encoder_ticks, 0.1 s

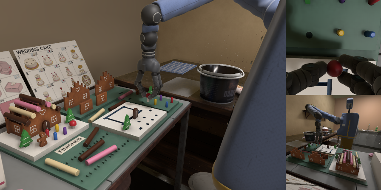R joints 116 43 -124 119 -69 11 -28, 655 -254 94, -4 -1 -100, -99 -17 4, 16, tips 0 -21 176, 15 18 178, -15 18 178. Torso joints 621. Camera 13 620 503, 57 -74 -36, -78 -62 4
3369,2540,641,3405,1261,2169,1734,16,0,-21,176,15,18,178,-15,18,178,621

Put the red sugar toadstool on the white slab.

3370,2532,657,3475,1264,2159,1812,1,0,-14,174,15,11,176,-15,13,176,621
